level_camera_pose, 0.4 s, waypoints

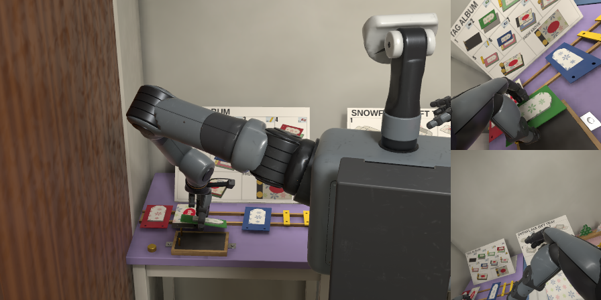R 497 574 1427, -80 50 33, 38 1 92, 96, tips 17 -13 122, 29 106 123, 6 107 125, -18 107 121. L -77 933 1562, -8 99 -10, -1 -10 -100, 65, tips 17 -6 124, 27 -83 125, 6 -91 125, -14 -43 56. Base. Camera 1787, 0 42 91, 100 1 0
R624643607420550533538501592096t500500500i500500500m500500500r500500500 L481733640492599490499490400065t500500500i500500500m500500500r500500500 B500500500

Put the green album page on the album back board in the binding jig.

R624643606 L479731631498600502496502400050t500492500i500501500m500509499r500501501 B500500501
